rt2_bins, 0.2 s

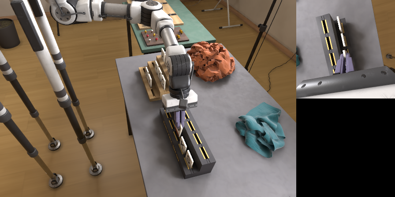R 527 -555 115, -3 -31 -95, -99 11 0, 5. Base. Camera 270 -933 710, 24 65 -72, 94 -34 0

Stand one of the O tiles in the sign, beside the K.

0 127 128 128 128 128 128 255 128 128 128
